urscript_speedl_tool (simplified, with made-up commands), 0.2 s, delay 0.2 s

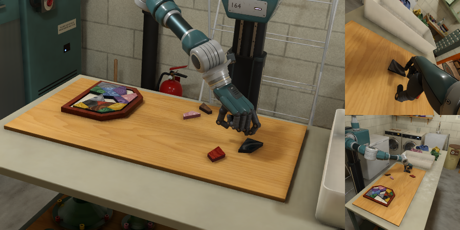R 214 606 1183, 0 100 0, 82 0 -58, 29, tips 16 16 107, 16 78 108, 6 43 74, -10 40 66, -22 39 60. Base. Camera 656, 3 43 90, 100 -7 0

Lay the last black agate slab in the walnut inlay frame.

speedl(in_tool([0.013, 0.037, 0.035, 0.00, 0.00, 0.00]), a=5)
rq_move(178)
set_thumb([0.000, 0.000, 0.000])
set_index([0.000, 0.000, 0.000])
set_middle([0.000, 0.000, 0.000])
set_ring([0.000, 0.000, 0.000])
set_little([0.000, 0.000, 0.000])
set_base([0.000, 0.000, 0.00])
